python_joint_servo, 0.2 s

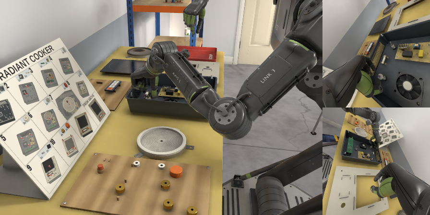R joints 80 88 -74 116 112 -63 -35, 383 -322 195, 1 1 -100, 53 85 1, 6, tips 15 32 125, 16 61 125, 6 43 74, -10 41 66, -22 39 59. L joints 39 23 -43 99 40 -72 4, 519 49 48, 6 -1 -100, -73 68 -5, 14, tips 17 -26 106, 17 -68 108, 6 -44 74, -10 -41 64, -22 -39 58. Torso joints 352. Base. Camera 293 965 506, 16 -87 -47, -98 -18 0
right.servo_j([1.388, 1.539, -1.293, 2.017, 1.959, -1.098, -0.604])
right.gripper.move(0.006)
right.move_thumb(0.015, 0.032, 0.125)
right.move_index(0.016, 0.061, 0.125)
right.move_middle(0.006, 0.043, 0.074)
right.move_ring(-0.010, 0.041, 0.066)
right.move_little(-0.022, 0.039, 0.059)
left.servo_j([0.688, 0.396, -0.750, 1.730, 0.697, -1.253, 0.062])
left.gripper.move(0.014)
left.move_thumb(0.017, -0.026, 0.106)
left.move_index(0.017, -0.068, 0.108)
left.move_middle(0.006, -0.044, 0.074)
left.move_ring(-0.010, -0.041, 0.064)
left.move_little(-0.022, -0.039, 0.058)
torso.move(0.352)
base.move(0.000, 0.000, 0.000)

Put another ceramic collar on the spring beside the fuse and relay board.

right.servo_j([1.389, 1.538, -1.293, 2.018, 1.958, -1.099, -0.602])
right.move_thumb(0.015, 0.032, 0.124)
right.move_index(0.015, 0.062, 0.125)
right.move_ring(-0.010, 0.040, 0.066)
right.move_little(-0.021, 0.039, 0.060)
left.servo_j([0.723, 0.463, -0.708, 1.771, 0.823, -1.295, -0.014])
left.gripper.move(0.015)
left.move_thumb(0.017, -0.026, 0.107)
left.move_index(0.017, -0.067, 0.108)
left.move_ring(-0.010, -0.041, 0.066)
left.move_little(-0.021, -0.039, 0.058)
